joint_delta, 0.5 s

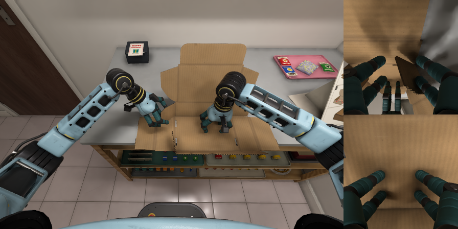R joints 50 42 -61 108 -117 98 146, 437 -163 817, 0 0 -100, 0 100 0, 45, tips 19 -31 131, 19 30 131, -19 30 131, -19 -32 131. L joints 37 29 -42 101 -112 85 48, 463 42 848, 1 -53 -85, 100 1 1, 45, tips 19 31 132, 19 -31 131, -19 -30 131, -19 32 131. Torso joints 652. Base. Head 1 55. Camera 123 3 1342, 58 0 -82, 1 -100 0

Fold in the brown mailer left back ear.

R491503493497489487497514t500496501i500510502m500500500r500501501 L626329348403377610646501i500499500m500500500r500497499 T499 B500500500
